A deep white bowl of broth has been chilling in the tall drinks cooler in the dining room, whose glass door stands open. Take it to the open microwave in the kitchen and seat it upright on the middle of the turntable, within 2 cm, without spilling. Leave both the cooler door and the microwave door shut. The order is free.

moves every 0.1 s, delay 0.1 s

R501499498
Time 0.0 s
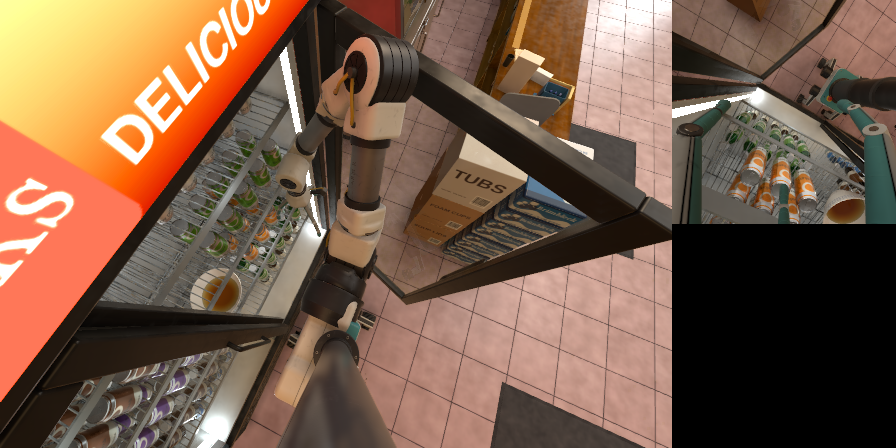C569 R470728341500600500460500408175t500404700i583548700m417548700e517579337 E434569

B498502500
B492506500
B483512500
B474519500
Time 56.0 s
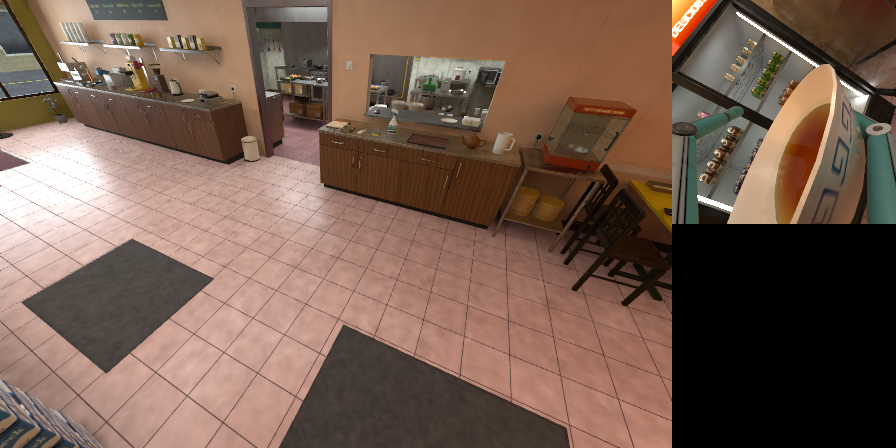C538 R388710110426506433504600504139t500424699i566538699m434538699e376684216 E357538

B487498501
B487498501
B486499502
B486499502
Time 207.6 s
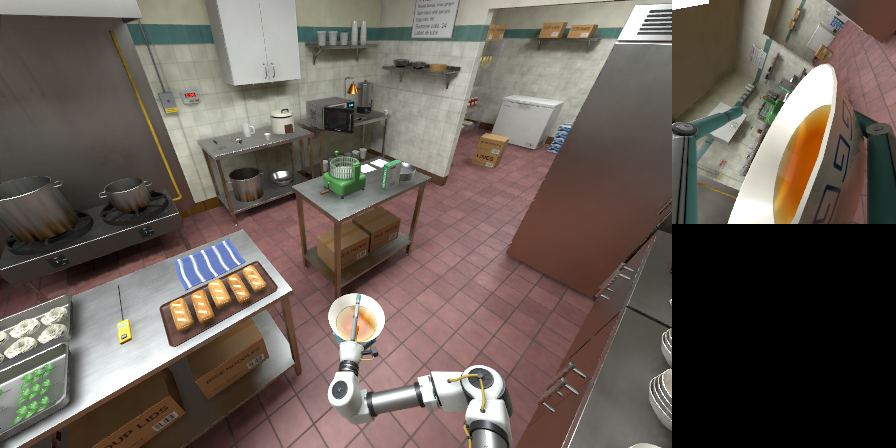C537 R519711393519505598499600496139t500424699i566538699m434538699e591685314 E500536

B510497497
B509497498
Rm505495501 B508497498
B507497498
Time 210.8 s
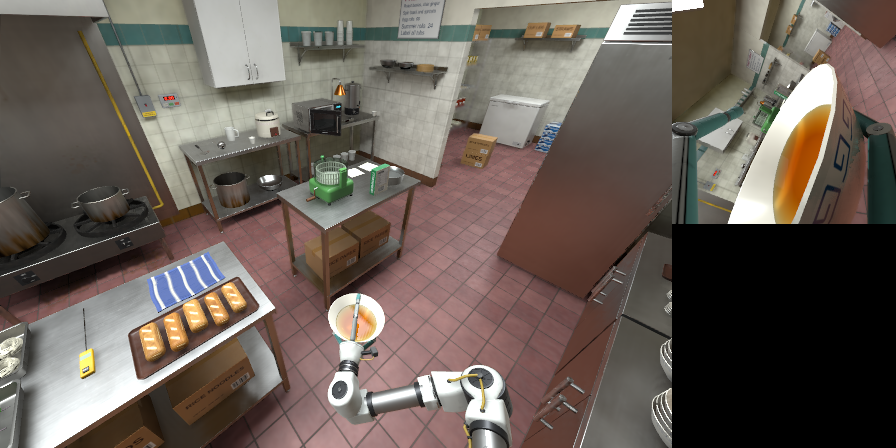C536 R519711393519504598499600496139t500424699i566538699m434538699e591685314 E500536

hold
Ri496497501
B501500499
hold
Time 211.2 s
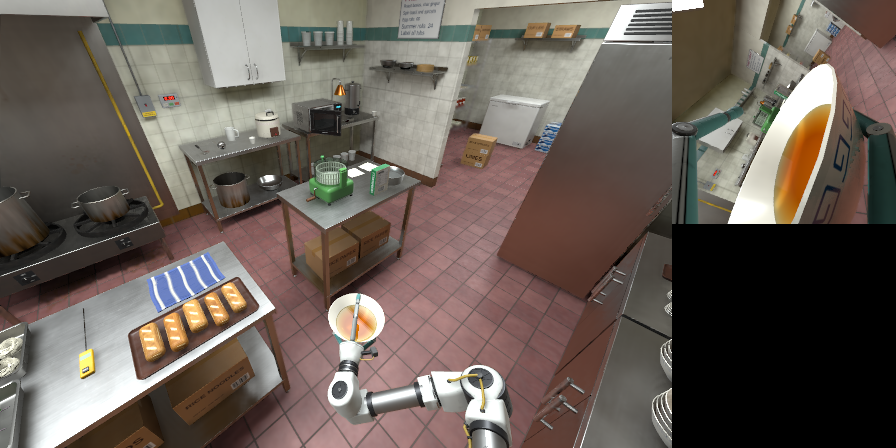C537 R518711393519504598499600496140t500424699i566538699m434538700e591685314 E500536

Rm505495501 B502499500
hold
B502499499
Ri495496501 B502500499
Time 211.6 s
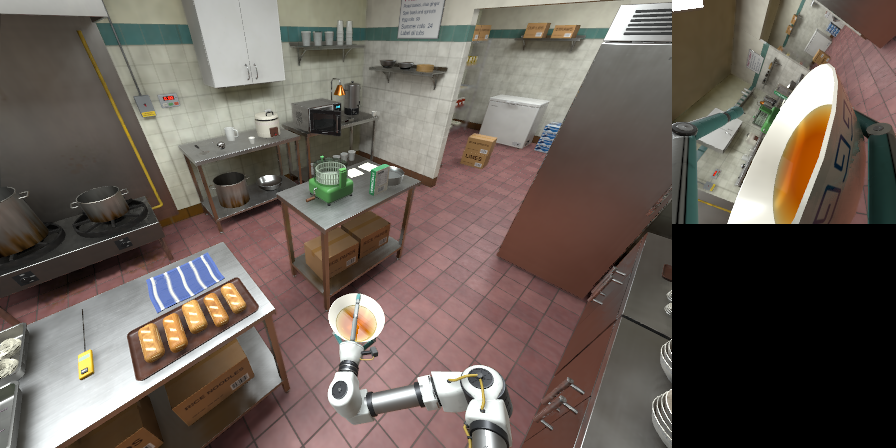C537 R519711393519505598499600496140t500424699i566538699m434538700e591685314 E500536

B503499499
B503499500
Rm505496500 B503499499
B503499499
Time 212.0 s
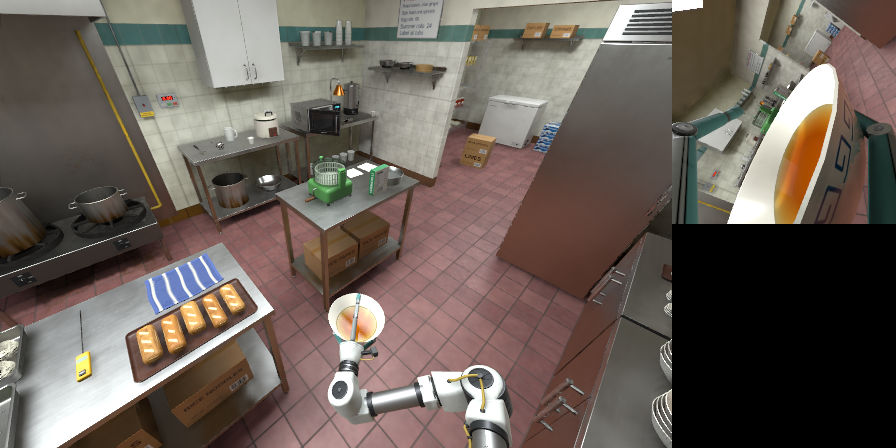C537 R519711393519505598499600496139t500424699i566538699m434538700e591685314 E500536

B504499499
B504499499
Rm505497501 B504499499
B504498499
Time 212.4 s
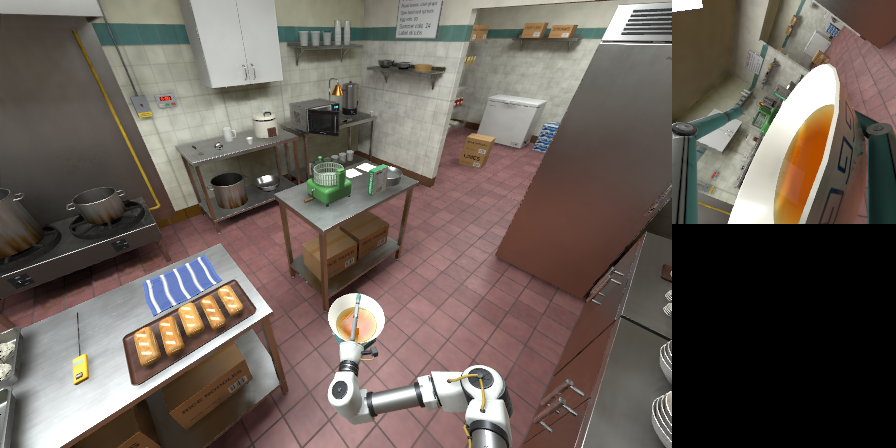C537 R519711393519505598499600496139t500424699i566538699m434538699e591685314 E500536

B505498499
Ri496497502 B505498499
Rm505496502 B505499499
B505498499
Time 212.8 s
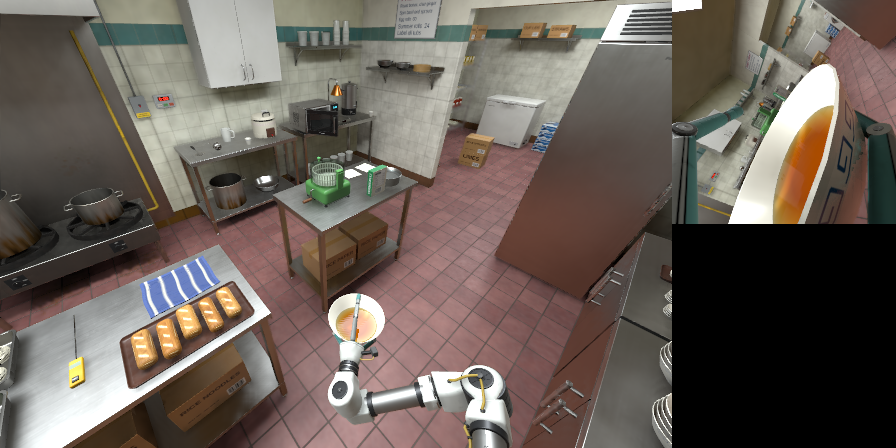C537 R519711393519505598499600496140t500424699i566539700m434538699e591685314 E500536

Ri495496501 B506498499
B506498499
Ri495495501m505495501 B506498498
B507498498
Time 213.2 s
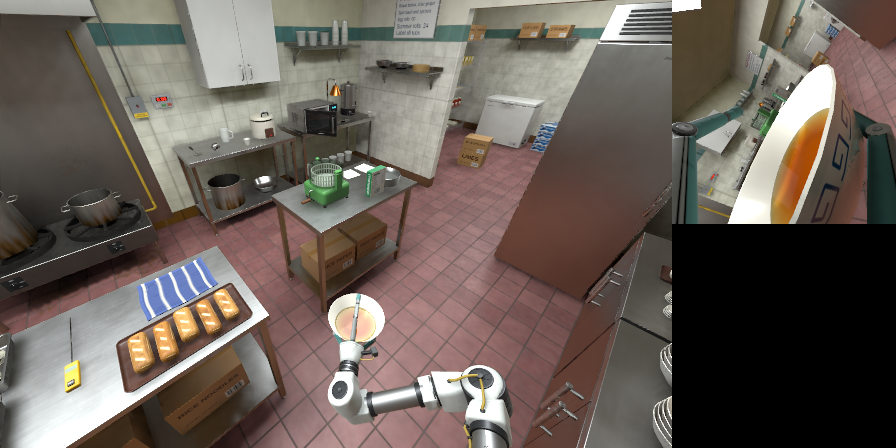C537 R519711393519505598499600496140t500424699i566539700m434539699e591685314 E500536

B507498498
Ri495496501m506495501 B507498499
B507498499
B508497498
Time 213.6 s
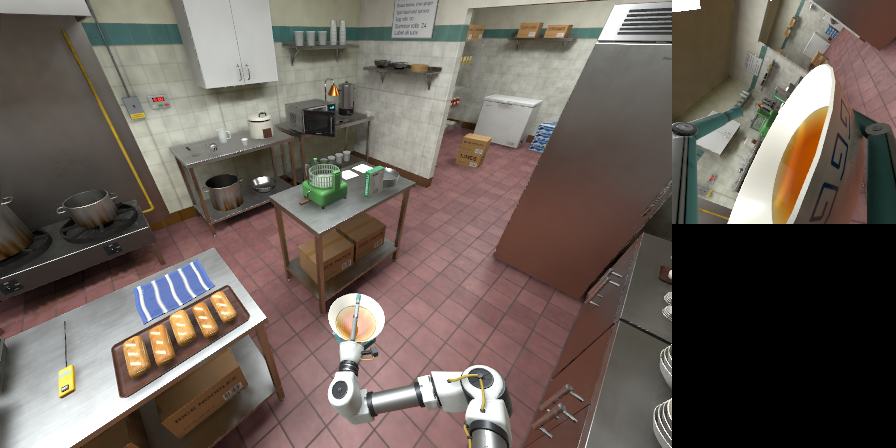C537 R519711393519505598499600496139t500424699i566538700m434538699e591685314 E500536

B508497498
B508497498
B508498498
B508497498
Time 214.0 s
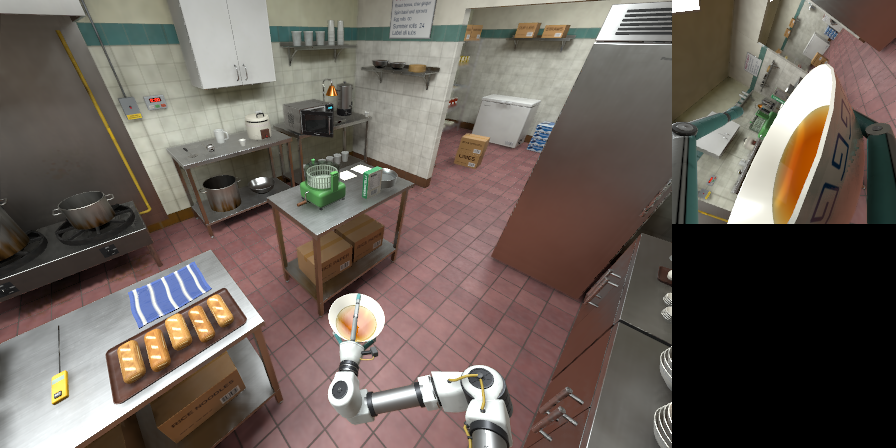C537 R519711393519505598499600496139t500424699i566538700m434538699e591685314 E500536

B509497498
B509497498
Ri495496500 B509497498
B509497498
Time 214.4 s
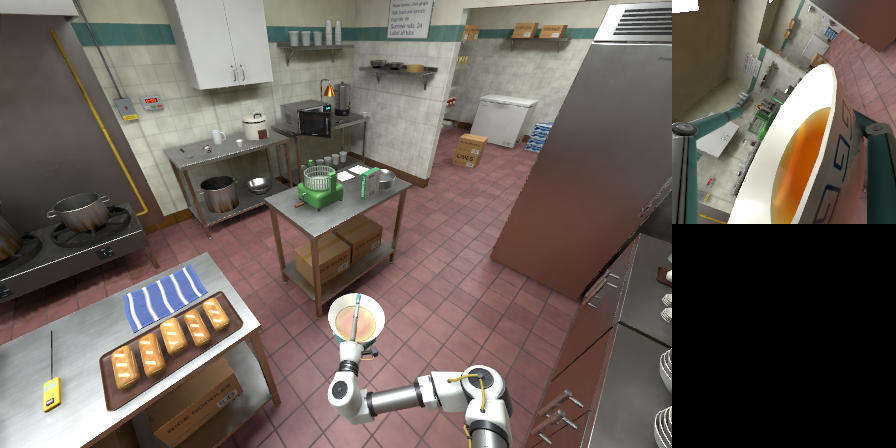C537 R519711393519505598499600496139t500424699i566538700m434538699e591685314 E500536

B510497498
B510497497
B510497497
B511497498
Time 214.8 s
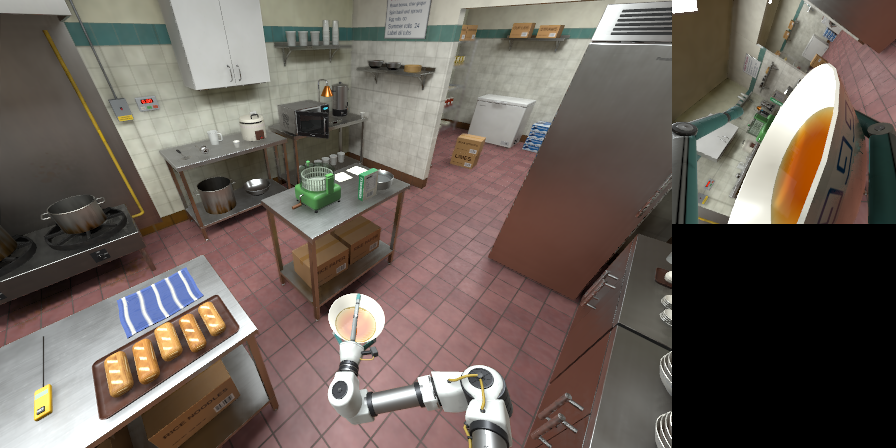C537 R519711393519505598499600496139t500424699i566538699m434538699e591685314 E500536

Ri495497501 B511496498
Ri495497502 B511496497
B511496497
Ri495496502m504496501 B511496498
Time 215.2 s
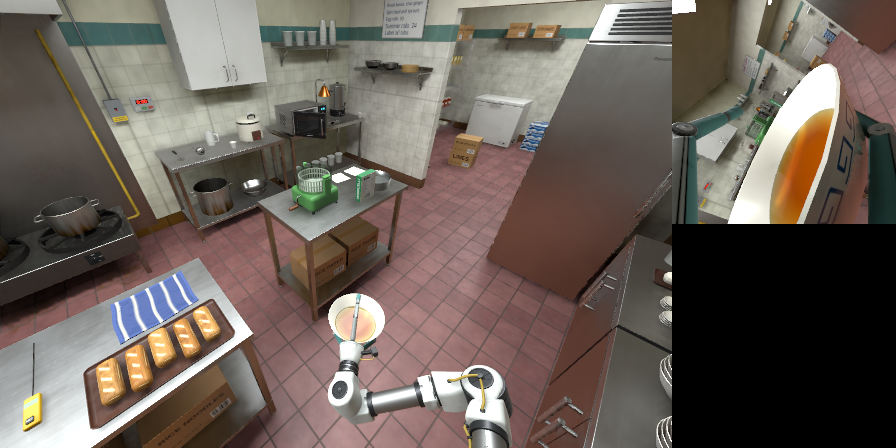C537 R519711393519504598499600496139t500424699i566539699m434538699e591685314 E500536

B511496498
B512497497
B512497497
B512496497
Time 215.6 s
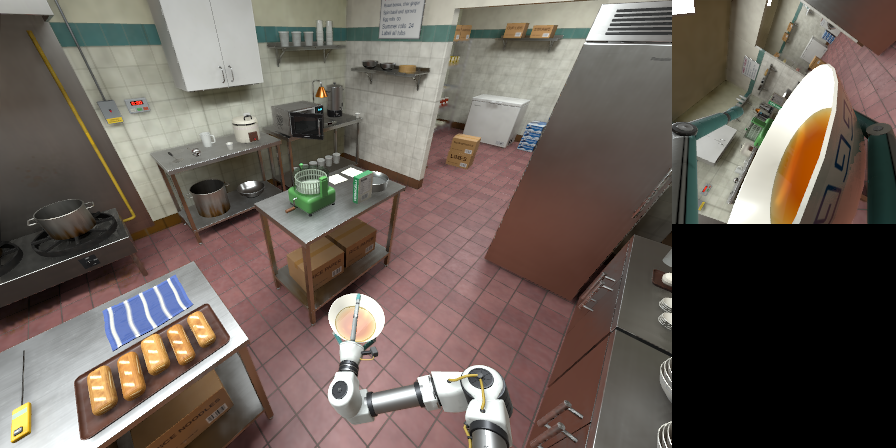C536 R518711393519504598499600496139t500424699i566538699m434538699e591685314 E500536

Ri495495501 B512496497
B513496497
B513496497
B513495497
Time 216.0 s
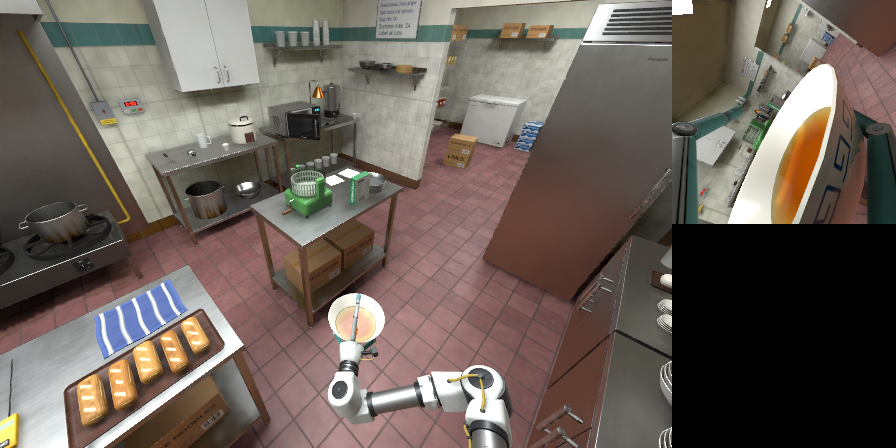C536 R519711393519505598499600496139t500424699i566538699m434538699e591685314 E500536

B513495497
Rm505497502 B513496497
B513496497
B513496497
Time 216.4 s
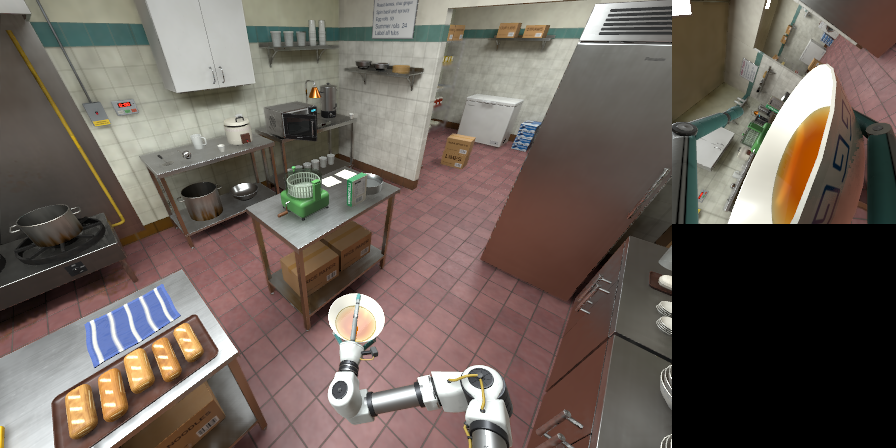C537 R518711393519505598499600496140t500424699i566538699m433539700e591685314 E500536

Ri495497501 B514495497
Rm506495501 B514495497
B514495497
B514496497
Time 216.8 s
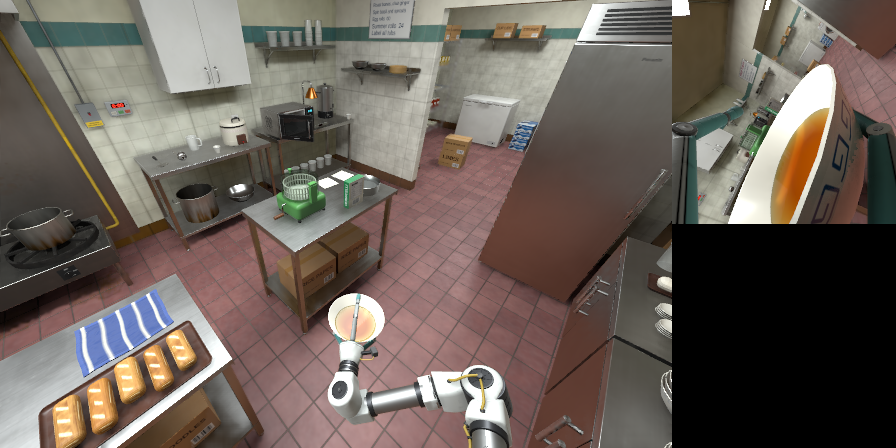C537 R519711393519505598499600496140t500424699i566538699m434539700e591685313 E500536

Ri495496502 B515496496
B515495496
B515495497
B515495497
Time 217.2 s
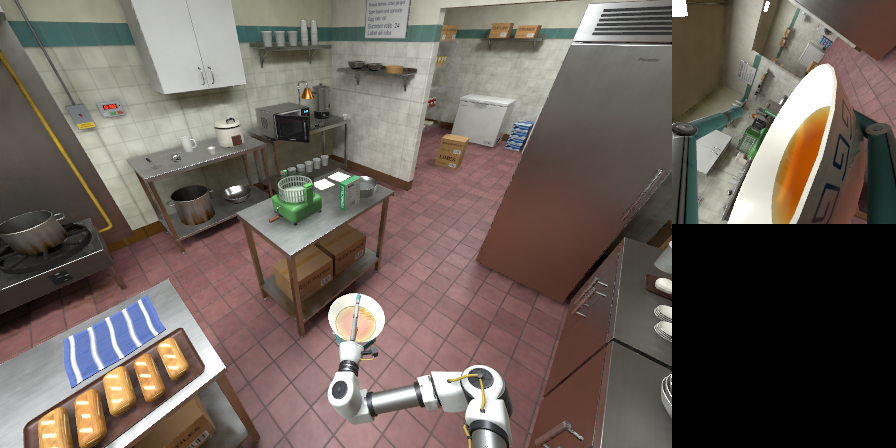C537 R519711393519505598499600496140t500424699i566538700m434538700e591685313 E500536

B515495496
Ri494496501 B515495496
B515495497
Rm506495500 B515495497
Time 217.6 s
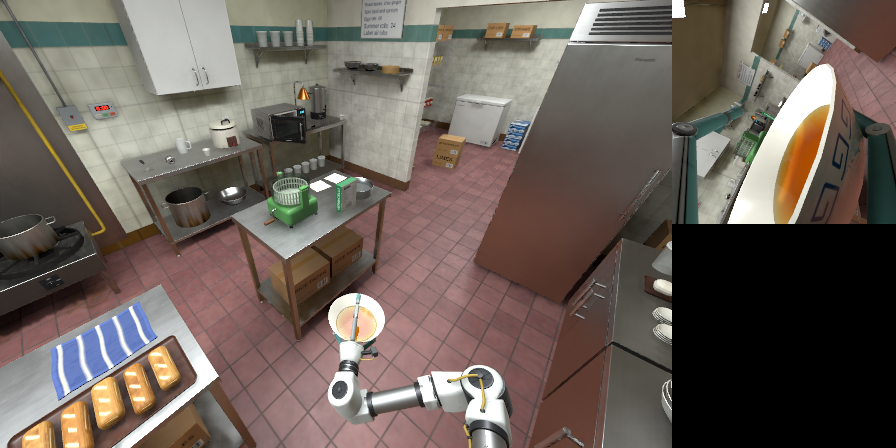C537 R519711393519505598499600496140t500424699i566538700m434538700e591685314 E500536

B515495496
B516495496
B516495496
B516495496
